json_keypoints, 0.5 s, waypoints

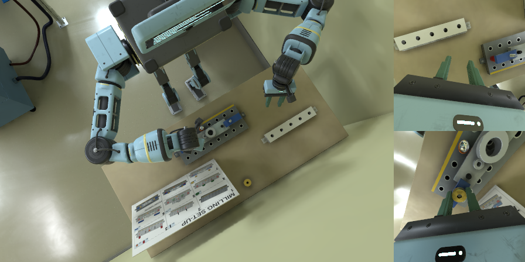R 455 -167 83, 0 0 -100, 70 71 0, 30. L 492 212 133, 35 -20 -91, -49 -87 0, 39. Base. Camera 558 -179 1199, -12 6 -99, 52 86 -2
{"right": {"points": [455.3, -167.7, 203.1, 437.7, -185.5, 83.1, 473.1, -149.5, 83.2]}, "left": {"points": [450.0, 235.7, 242.4, 477.8, 186.2, 132.7, 506.4, 237.5, 132.5]}, "base": [0.0, 0.0, 0.000]}

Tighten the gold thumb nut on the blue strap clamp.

{"right": {"points": [455.8, -168.7, 203.0, 446.1, -165.3, 82.9, 466.1, -171.9, 83.0]}, "left": {"points": [450.1, 235.4, 242.5, 477.9, 185.9, 132.8, 506.6, 237.2, 132.6]}, "base": [0.1, 0.1, 0.000]}
